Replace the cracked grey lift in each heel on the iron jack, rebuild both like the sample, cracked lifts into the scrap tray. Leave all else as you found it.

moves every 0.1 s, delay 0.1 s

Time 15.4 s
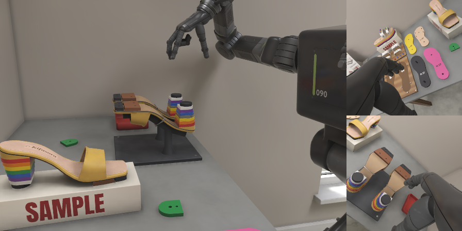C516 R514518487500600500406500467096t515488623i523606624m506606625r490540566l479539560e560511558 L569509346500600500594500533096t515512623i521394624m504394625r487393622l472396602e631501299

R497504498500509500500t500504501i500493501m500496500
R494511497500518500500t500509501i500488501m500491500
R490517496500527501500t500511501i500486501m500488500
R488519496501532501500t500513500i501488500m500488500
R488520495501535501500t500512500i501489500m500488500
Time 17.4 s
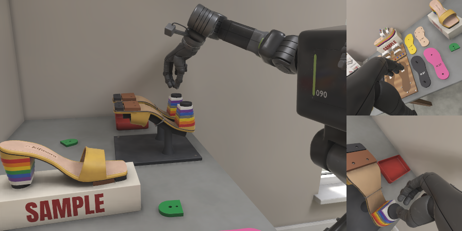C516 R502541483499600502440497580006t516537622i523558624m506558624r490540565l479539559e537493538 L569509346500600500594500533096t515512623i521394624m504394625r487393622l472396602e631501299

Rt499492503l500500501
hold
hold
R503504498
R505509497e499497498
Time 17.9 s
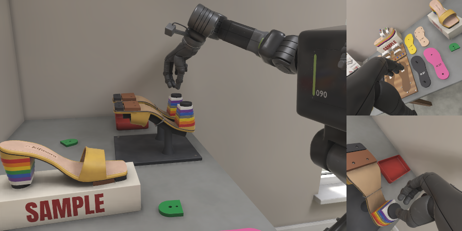C516 R503541483499600502440498580014t515533624i523561625m506561625r490540566l479539559e537493538 L569509346500600500594500533096t515512623i521394624m504394625r487393622l472396602e631501299

R505510497e500494498
R502507499e501495500
R501506500e501497500
R500506501e501497500
hold
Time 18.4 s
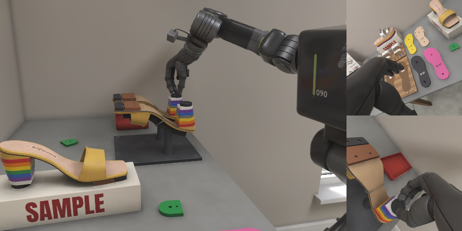C516 R504545482498600502440497580014t515532624i523561625m506561625r490540566l479539559e537490537 L569509346500600500594500533096t515512623i521394624m504394625r487393622l472396602e631501299

hold
hold
Ri501500501m501501501
Rt500497500i501504501m501505501
R500500500t500490500i501511501m501512501
R500498500499500499500t500483499i501519500m500519500e503494500
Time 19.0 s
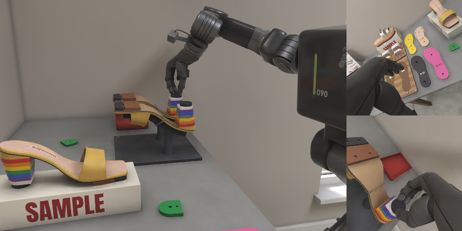C516 R504545482498600502440497580020t515529624i524563625m507565625r490540566l479539559e537490537 L569509346500600500594500533096t515512623i521394624m504394625r487393622l472396602e631501299

R500497501i500520500m500519500e504492500
Rt500494500i499507500m499508500e503493499
Ri499499500m499499500
Ri500496500m500495500
R500499500
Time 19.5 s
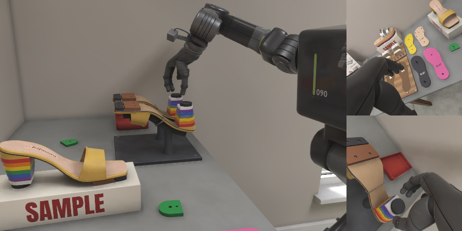C516 R504544482499600501440498580047t515516624i524578626m506579625r490540566l479539559e538487537 L569509346500600500594500533096t515512623i521394624m504394625r487393622l472396602e631501299

hold
R500501500i500499500
R500504500
R500505500
R500504500
R501502501
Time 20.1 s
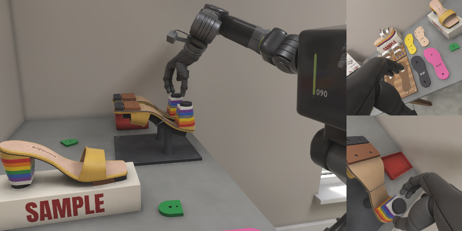C516 R504546482499600501440498580045t515517624i524576625m507576625r490540566l479539559e538488536 L569509346500600500594500533096t515512623i521394624m504394625r487393622l472396602e631501299

R501502501
hold
hold
Rt500503500i500497500m500497500
Rt500505500i500495500m500495500
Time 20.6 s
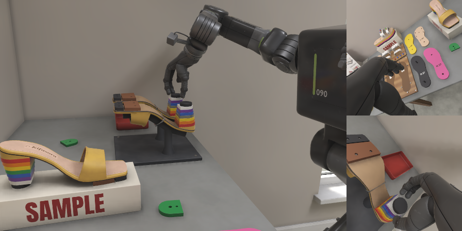C516 R504547482499600501440498580045t515517624i524576625m507576625r490540566l479539559e538489537 L569509346500600500594500533096t515512623i521394624m504394625r487393622l472396602e631501299

Ri500495500m500495500
Rt500504500i500495500m500495500
Rt500504500i500495500m500495500
Rt500504500i500495500m500495500
Rt500504500i500499500m500500499
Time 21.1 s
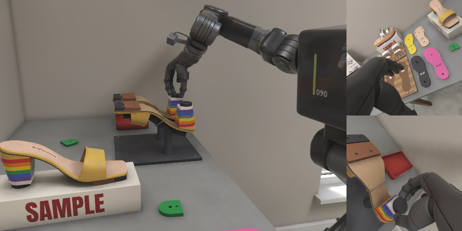C516 R504547482499600501440498580032t515523624i524569626m507570626r490540566l479539559e538489537 L569509346500600500594500533096t515512623i521394624m504394625r487393622l472396602e631501299

Rt501505499i499497499m500497499r500500499
Rt501515496i499492498m499492497r500500497l500501498
Rt502523493i498487496m499487496l501500497
Rt502524492i498486496m499487495r500500497l501501497
Rt503524492i498486496m500486495r500500497l501501498
Rr500500497l500500498
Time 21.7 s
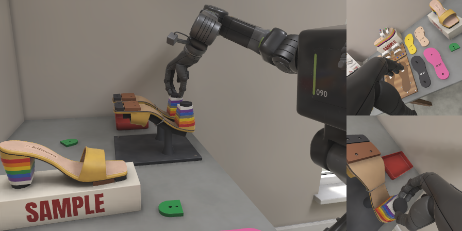C516 R504546482499600501440498580027t514526624i524568625m506568625r490540563l479540556e538488537 L569509346500600500594500533096t515512623i521394624m504394625r487393622l472396602e631501299

Rt503523493i498486496r500500497l500500498
Rt502516495i499492498m500490496r500500497l500500498
R500503500500499499500
R500503500500490499500t502518494i498491497m500489495r500501498l500501498
R500503500500481500500
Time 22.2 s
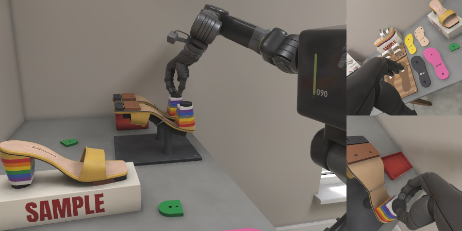C516 R504546482499600501439498579018t515532623i524563624m506566625r491540559l479540553e539489538 L569509346500600500594500533096t515512623i521394624m504394625r487393622l472396602e631501299

R500503500500472500500
R500503500500468500500r499501498l500501499
R500503500500465500500e526521528
R500503500500467500500
R500503500501479500500
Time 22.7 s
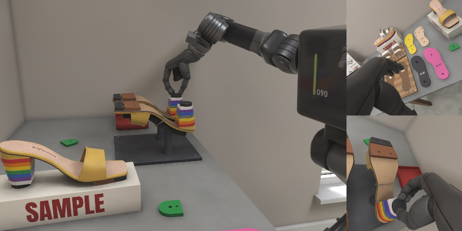C516 R504546482498600500410498544018t515532623i523564624m506566625r490542556l478542551e547496548 L569509346500600500594500533096t515512623i521394624m504394625r487393622l472396602e631501299

R500503499501491500500
hold
hold
R500503500500488500500t503516495i499492498m500490496r500501499
R500503500500475500500t502512496i499493498m500491496
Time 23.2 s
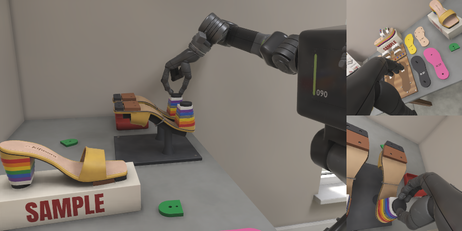C516 R504546482498600501404498526018t514532623i523564624m506566625r490542556l478542551e551500552 L569509346500600500594500533096t515512623i521394624m504394625r487393622l472396602e631501299

R500503500499462500500t502510497i499494499m500493497
R500502500500454500500t501508498i499496499m500494498r500501500
R501502500500449500500t501507498
R500503499500449501500t501506498m500495498
R500503499499452501500t501505499i500498500m500496498
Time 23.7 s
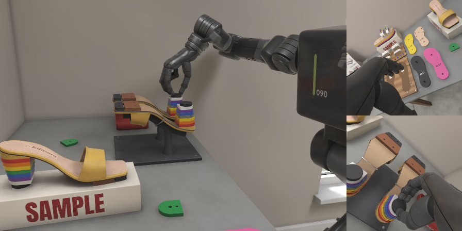C516 R504546482499600499411499454018t515532623i523563624m506566625r490543556l478542551e565517561 L569509346500600500594500533096t515512623i521394624m504394625r487393622l472396602e631501299

R500502500499460500500t501498500i500503500m500501499r500498504l501498502
R500502500499476500500t501490501i500510501m500507500r500496505l501497504
R500502499500500501500t500486502i500512501m500510500r500498508l501498507
R501503499500523500500t500485502i501510501
R502503500500540499500t500485502
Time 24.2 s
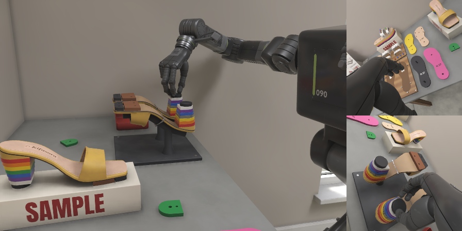C516 R504545482499600498438498422028t515529623i523572625m506572625r490540562l479539556e566517561 L569509346500600500594500533096t515512623i521394624m504394625r487393622l472396602e631501299

R502504501500549499500t501485502i500501500r500500502l500500502
R499500500500551501500t500497500
R499499499500552501500t500502500e470465484 Le500500501
R499499498500553500500t500504500
R499498499501553500500t500505500i500496500m500496500
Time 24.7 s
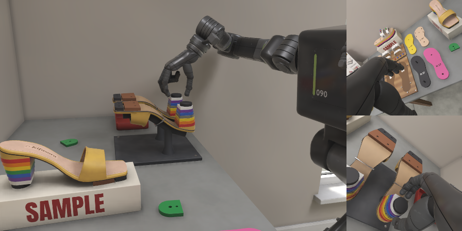C516 R504547482499600499400499491046t515515625i524576625m506576625r490540566l479539560e559510558 L569509346500600500594500533096t515512623i521394624m504394625r487393622l472396602e631501299

R500500499501554500500t500506500i500495500m500495500e456453458
R499499499501552500500t500505500i500495500
R499499500501542500500t500505500i500495500m500495500
R500499500501525499500t500505500i500495500m500495500
R501499501500498499500t500505500i500495500m501500500
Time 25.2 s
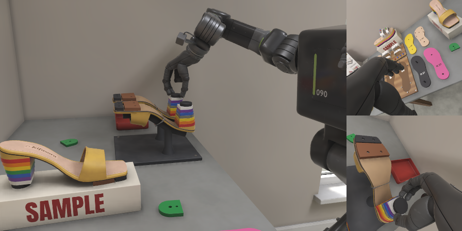C516 R504547482498600501434498575032t515523625i524569625m506570625r490540566l479539560e538489538 L569509346500600500594500533096t515512623i521394624m504394625r487393622l472396602e631501298

R501499501500474500500t500501500i500499500m500499500e517511521
R502500501499456500500t500505499i500497499m500497499l500500499
R502500501500446500500t500509498i499495499m500495499r500500497l500500498
R501499501500444500500t500512497i499494498m500494498l501500497
R500499501500445501500i499493498r500500497
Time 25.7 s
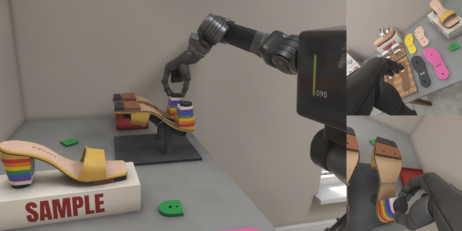C516 R504547482499600500403499524029t516525625i524568626m506569625r490540564l479539558e553504554 L569509346500600500594500533096t515512623i521394624m504394625r487393622l472396602e631501298

R500499500499446501500t499512497i499492498m500494498r500500497l501501497
R500499500499448501500r500500497
R500499500499448501500r500500497l500500498
R500499500499449500500r500500497l500500498
R499499500499449500500
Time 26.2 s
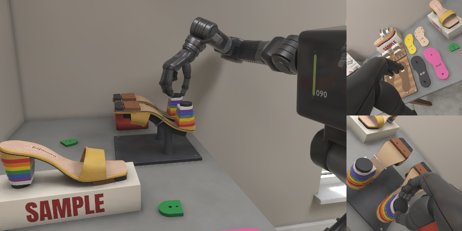C516 R504547482499600499423498436028t516525624i524568625m506569625r490540560l479540554e566518561 L569509346500600500594500533096t515512623i521394624m504394625r487393622l472396602e631501298

R499499500500449501500r500501498l500501498
R499499500500449501500
R499499499500445500500e471475485
R499499499500445500500t499512497r499501499l500501499
R500499499499451500500e469472479
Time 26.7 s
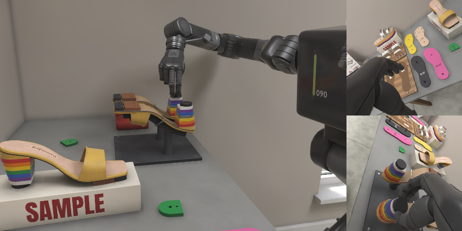C516 R504547482500600498506498400028t516525624i524567625m506568625r490541557l479541552e555508555 L569509346500600500594500533096t515512623i521394624m504394625r487393622l472396602e631501299

R500499499499463500500
R500498499500479500500i499494499r500501499
hold
hold
Rm500496499r500501499
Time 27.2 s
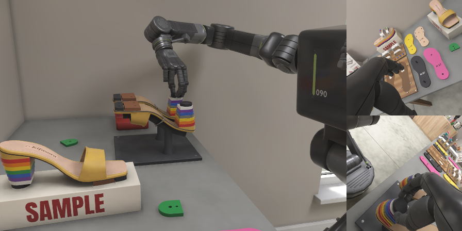C516 R504547482502600497548497412028t516524624i524567626m506568625r490542556l478542551e548503550 L569509346500600500594500533096t515512623i521394624m504394625r487393622l472396602e631501299

Rt499506499i500497499m500498500
Rt500499500i500501500m500500499r500499500
Rm500501500r500499500
Rt500499500i500502500m500502500
Rt500499500i500502500m500503500
Rt500497500i500504500m500504500
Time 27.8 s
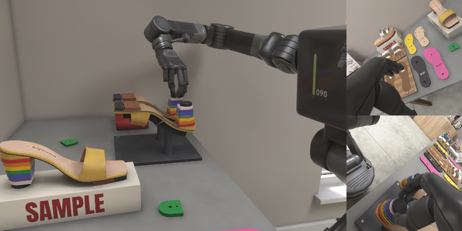C516 R504546482501600497548497412033t516522625i524569626m506569625r490542556l478542551e548503550 L569509346500600500594500533096t515512623i521394624m504394625r487393622l472396602e631501298

Rt499494500i500507500m500505500r500500503l501498502
Rt499496500r500499503l501497503
Rt499498500i500503500r500499507l500499505
Rr500500504l500500504
R500500500500509500500t500501500m500501501r500500503l501499503
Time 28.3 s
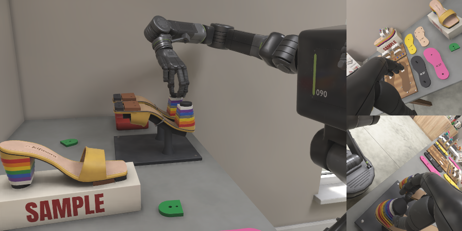C516 R504546482501600498548497412044t515517625i524576626m506575625r490541562l478539556e548503550 L569509346500600500594500533096t515512623i521394624m504394625r487393622l472396602e631501298

R500500500500522500500r500500502l501499502
R501499501501537500500m500501500r500500502l500500502
R502499501501549500500r500500502
R502499500500554501500r500500502
R501499499499553501500l500500501
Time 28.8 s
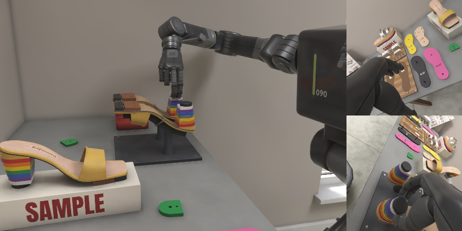C516 R504547482500600499483499401043t515518625i524576626m506576625r490541565l478539559e561513559 L569509346500600500594500533096t515512623i521394624m504394625r487393622l472396602e631501298

R500498499499552500500
R500499499500551499500
R500499499500551499500
R500499499500551500500
R500499499500551500500
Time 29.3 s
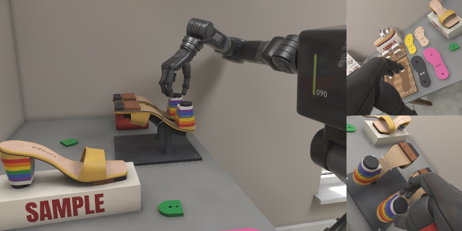C516 R505547482499600499412498453043t515518625i524576626m506576625r490541566l478539560e565516561 L569509346500600500594500533096t515512623i521394624m504394625r487393622l472396602e631501298

R499499499500552500500e470471485
R499500499500553500500e462461477
R499500500501554500500t500506500i500494500m500495500
R499500501501557499500e454454458
R499498499501553499500t500506500i500494500m500495500
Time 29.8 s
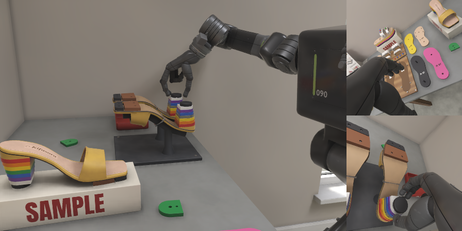C516 R504547482498600500406498535037t515521625i524573626m506574625r490541566l478539560e551503552 L569509346500600500594500533096t515512623i521394624m504394625r487393622l472396602e631501298

R499499500501545500500t500505500i500494500m500495500
Rt500505500i500494500m500495500
R501499501500495500500t500502500i499498500m500499500
R501499501500468499500t501506498i499497499m500498499r500500499l501500499
R501500501500452499500t502511497i499495498m500496498r500500497l501500497e535526539
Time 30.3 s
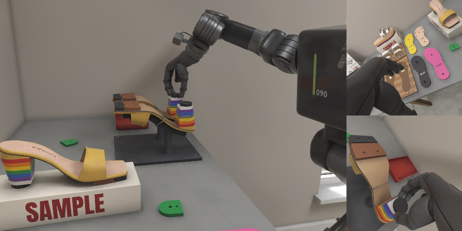C516 R504546482498600501426498568030t515524625i524569626m506570626r490541566l478539560e539492540 L569509346500600500594500533096t515512623i521394624m504394625r487393622l472396602e631501298

R501500501500445500500t501513497i499493498m500495498
R501499501500445501500r500500497l501500497
R501499501500445501500t499512497r500500497l501501497
R500499500499448501500t499511497
R500499500499449500500i499492498r500500497l500500498
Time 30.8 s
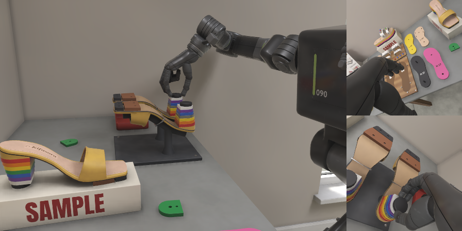C516 R504547482498600500404498471028t516526624i524569626m506569625r490541561l479540555e562514560 L569509346500600500594500533096t515512623i521394624m504394625r487393622l472396602e631501298

R500499500499449500500l500500498
R499499500499449500500r500501497l500500498
R499499500499449500500
R500499500500448501500
R500500500500448501500i499493499r499501498l500501499
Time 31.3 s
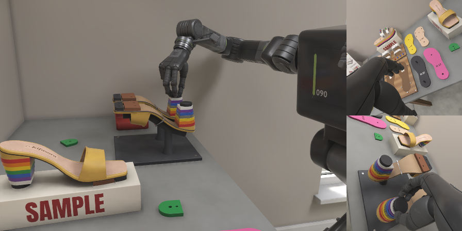C516 R504547482500600498464498407028t515526624i524568626m506569625r491541558l479540552e563515560 L569509346500600500594500533096t515512623i521394624m504394625r487393622l472396602e631501298

R500499499500445500500e469472484 Le500500501
R500499499500447500500t500506499i500496499m500497499r500500499
R500499499499453500500t500501500i500500499m500499500r501499501l500499501
R500500499499474500500t500499500i500501500m500501500
R500499499500503500500t500499500i500502500m500502500r500500501
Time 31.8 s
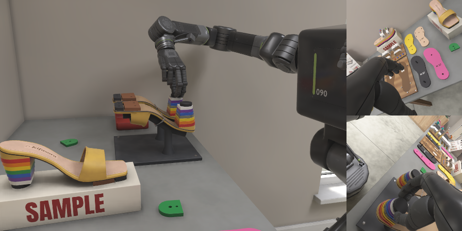C516 R504547482501600498542497409031t516523625i524569625m506569625r491541557l478540552e549504552 L569509346500600500594500533096t515512623i521394624m504394625r487393622l472396602e631501298

R501499500501529500500t499499500i500503500m500503500
R502499501500546500500t499499500i500503500m500504500
R502499500500554501500t500495500i500506500m500505500r500500502l501500502
R501499500500554501500r500498503l501499503
R500498499500552500500r500499506l500500505
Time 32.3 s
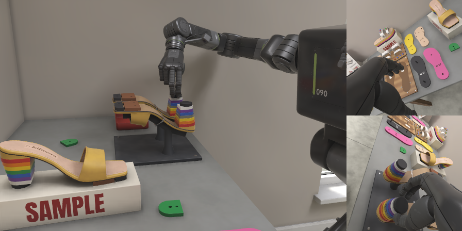C516 R504547482500600498477498403040t515520625i524574626m506575625r491541559l479539554e560512559 L569509346500600500594500533096t515512623i521394624m504394625r487393622l472396602e631501298

R500499499499551500500e514514505
R500499499500551500500l500500503
R500499499500551500500r499500502
R499498499500551500500l500500502
R499500499500552500500r500500502e472471487 Le500500501
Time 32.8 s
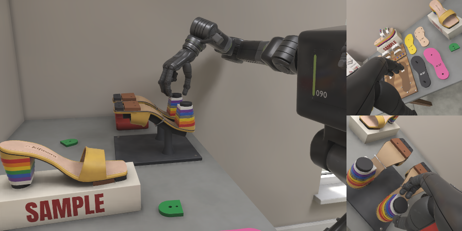C516 R504547482498600499406498466044t515518625i524576626m506576625r490540565l479539559e563515560 L569509346500600500594500533096t515512623i521394624m504394625r487393622l472396602e630501298

R499500499500553500500
R499499499500554500500e457456470
R500501499500556499500 Le504499500
R499499500501555499500t500505500i500495500m500496500
R499498500501547499500t500506500
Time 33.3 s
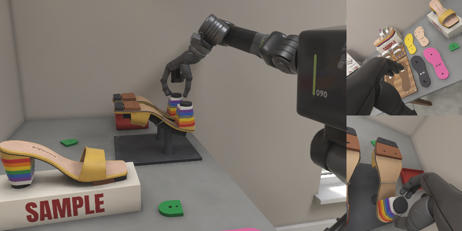C516 R504547482498600500413498550043t515518625i524576626m506576625r490540566l478539560e547499549 L569509346500600500594500533096t515512623i521394624m504394625r487393622l472396602e630501298

R500499500501534499500i500494500m500496500
R501500500501518500500t500505500i500494500m500496500
Rt500505500i500494500m500496500
Rt500505500i500499500m500496501
Rt500503499i499497499m500499500
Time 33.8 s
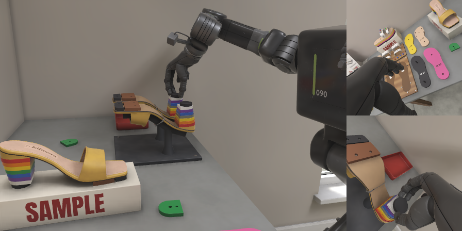C516 R504547482498600502440497580030t515524625i525569626m506570626r490540566l478539560e537492537 L569509346500600500594500533096t515512623i521394624m504394625r487393622l472396602e631501299

R500499501500494499500t500508498i499495499m500498499r500500498l501500498
R500500501500482499500i499494499m500497498r500500497e512504515
R501500501499468500500i499495499l501500497
R501499501499454500500r500500497
R501499501500446500500t500508498r500500497l501500497
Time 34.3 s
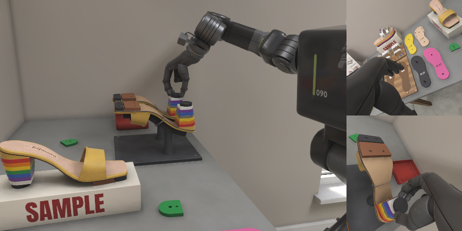C516 R504547482499600501418499557029t515525625i524568626m506569625r490540563l479539557e541494542 L569509346500600500594500533096t515512623i521394624m504394625r487393622l472396602e631501299

R501499501500444501500t500509498i499494499m500497499r500500497
R501500500500446501500t500510497i499494498m500496499r500500497l500500498
R500500500499447500500t500511497i499493498r500500497l500500498
R500499500499449500500l500500498
R500499500499449500500t500510498r499501498l500501498
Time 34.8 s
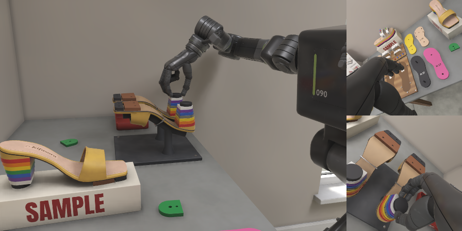C516 R504547482499600500406499466028t516526624i524568625m506569625r491540559l479539554e561513559 L569509346500600500594500533096t515512623i521394624m504394625r487393622l472396602e631501299

R500499500500449501500
R499499500500449501500
R499500500500449500500t500510498r500501499l500501499
R500500500500448500500
R500500499500445500500e471475485 Le500500501
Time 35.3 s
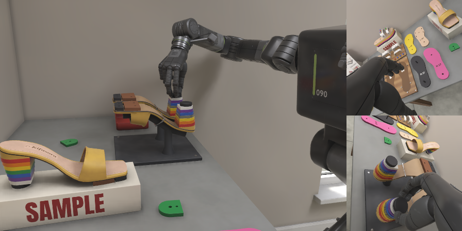C516 R504547482500600498478498403028t516525624i524568625m506569625r490541557l478541552e561514559 L569509346500600500594500533096t515512623i521394624m504394625r487393622l472396602e631501299

R500499499499445500500t500507498i500496499m500498499
R500498499499452500500t500502500i500499500m500499500
R500500499500468500500t500499500i500501500m500501500
R501499499500497500500t500499500i500502500m500502500
R501499500500524500500t499499500i500503500m500503500
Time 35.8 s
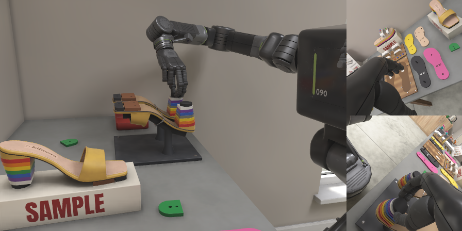C516 R504547482501600498539498408032t516523625i524569625m506570625r490541557l478541551e550505552 L569509346500600500594500533096t515512623i521394624m504394625r487393622l472396602e631501298

R501499501500544501500t500499500i500503500m500503500
R502499501501553500500t500495500i500505500m500505500r500499502l500499502
R502499500500554500500l501497503
R501499499500553500500i500503500r500499506l500499505
R500499498500551500500r500500504l500499503e516515506
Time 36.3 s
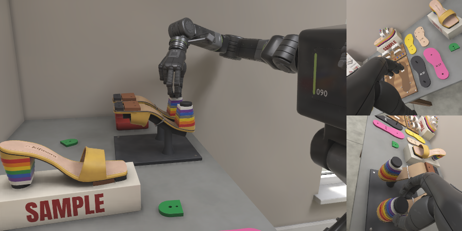C516 R504547483500600499455499411043t515518625i524575625m506576625r490540560l479539555e565516561 L569509346500600500594500533096t515512623i521394624m504394625r487393622l472396602e631501299

R499499498500551500500r500500503l500500502
R499499499500552500500r500500502l501500502
R499498499500551501500r500500502
R500499499500551500500r500500502e475475489
R500499499500552500500r500500502l500500502e465463481 Le504497501
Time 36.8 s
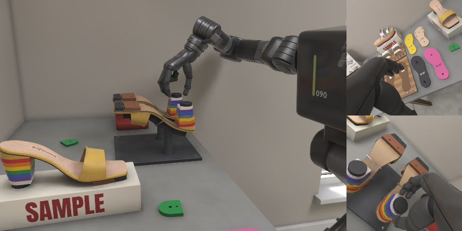C516 R504547482498600499402498481043t515517625i524576625m506576625r490540564l479539558e561513559 L569509346500600500594500533096t515512623i521394624m504394625r487393622l472396602e631501298

R499499499500554500500t500504500i500497500m500497500r500500502
R499500500501557500500t500505500i500495500m500496500e453455462
R499500499501556499500t499505500i500495500m500496500
R499499500501549500500t499505500i500495500m500496501e465468460
R500499500501535500500t500504500i500495500m500496501
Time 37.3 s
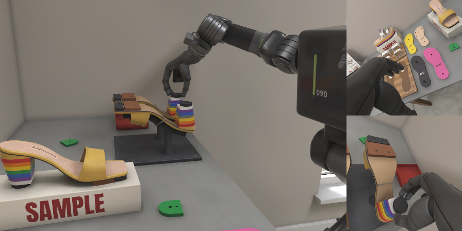C516 R504546482498600501426498567033t515523625i524570625m506571625r490540566l479539560e540493541 L569509346500600500594500533096t515512623i521394624m504394625r487393622l472396602e631501298

R501500501500506499500t500505500i500495500m500495500
R501500501500478499500t500502500i499499500m500499500
R501500502500457499500t501505498i499497499m500497498r500500499l500500499e530522534
R501500501500447500500t501510497i499495498m500495498r500500497l501500497
R501499501500444500500t500512497i499494498
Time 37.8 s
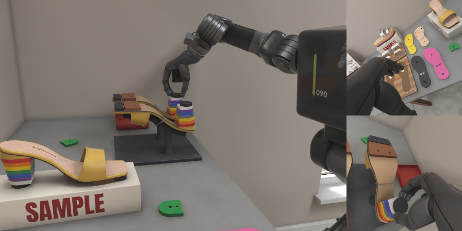C516 R504547482499600501406499535029t516525624i524568625m506569625r490540565l479539558e548500550 L569509346500600500594500533096t515512623i521394624m504394625r487393622l472396602e631501298

R501499501500445501500r500500497l501501497
R500499500499447501500t499510498r500500497l501500497
R500499500499448500500r500500497l500500498
R500499500499448500500r500500497l500500498
R500499500499449500500
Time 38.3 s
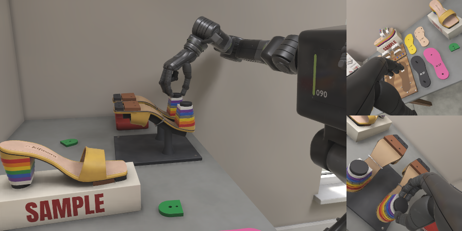C516 R504547482499600499417499445028t516526624i524569625m506569625r491540560l479539554e565517561 L569509346500600500594500533096t515512623i521394624m504394625r487393622l472396602e631501298

R500499500499449500500t499510498m500495498r500501497l500501498
R499499500500449500500
R499499500500448501500
R500499500500445501500r499501499l500501499e472476487
R500499499499445500500t499508498i500496499m500496499
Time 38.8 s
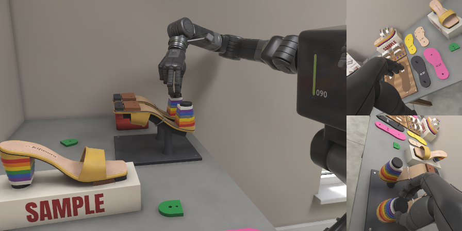C516 R504547482500600498494498400028t515526624i524568625m506569625r490541557l479541552e559512558 L569509346500600500594500533096t515512623i521394624m504394625r487393622l472396602e631501298

R500499499499451500500t500503500i500498500m500499500r500501500e467472479 Le502499501
R500500499499461500500t500499500i500501500m500501500r501499501l500499501
R500498499500477501500t500499500i500502500m500502500
Rt500499500i500502500m500502500
Rt499499500i500503500m500503500
